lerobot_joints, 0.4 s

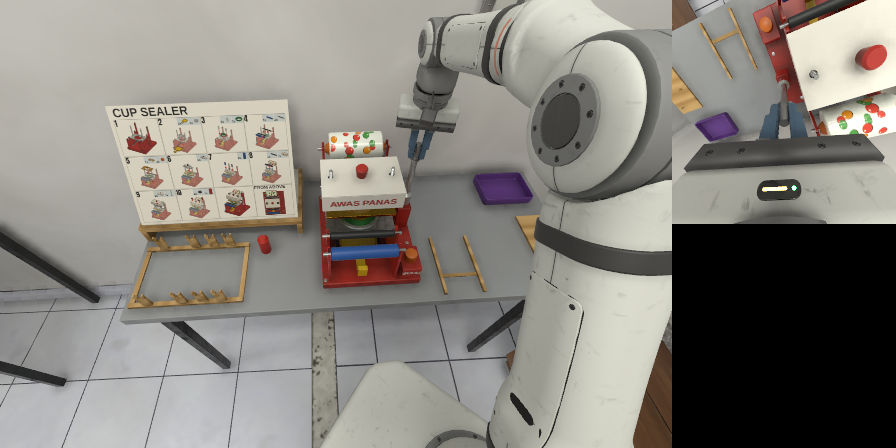R joints -39 29 84 0 68 -167, 514 364 287, 0 -1 -100, -43 90 -1, 13. Torso joints 463. Base. Head 36 53. Camera -16 194 735, 48 35 -80, 59 -81 0
{"j1.pos": -38.9, "j2.pos": 28.6, "j3.pos": 83.7, "j4.pos": -0.5, "j5.pos": 67.6, "j6.pos": -166.6, "grip.pos": 12, "t1.pos": 462.9, "forward.pos": 0.0, "left.pos": 0.0, "turn_left.pos": 0.0, "pan.pos": 36.3, "tilt.pos": 53.4}

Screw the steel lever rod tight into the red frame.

{"j1.pos": -39.2, "j2.pos": 29.0, "j3.pos": 83.9, "j4.pos": -1.2, "j5.pos": 67.6, "j6.pos": -166.0, "grip.pos": 0, "t1.pos": 463.2, "forward.pos": -0.2, "left.pos": 0.0, "turn_left.pos": 0.0, "pan.pos": 36.2, "tilt.pos": 53.4}
